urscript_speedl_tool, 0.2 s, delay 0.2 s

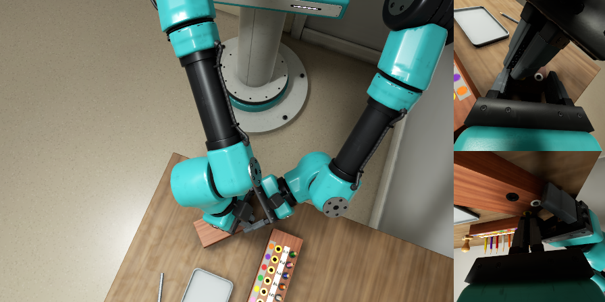R 38 807 116, 46 86 -22, 43 1 90, 6. L 40 840 131, -85 35 -39, -42 0 91, 60. Camera 877, 0 95 32, 100 0 0

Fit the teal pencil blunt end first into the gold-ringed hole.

speedl(in_tool([0.000, 0.000, 0.000, 0.00, 0.00, 0.00]), a=5) # right
rq_move(205) # right
speedl(in_tool([0.000, 0.000, 0.000, 0.00, 0.00, 0.00]), a=5) # left
rq_move(120) # left
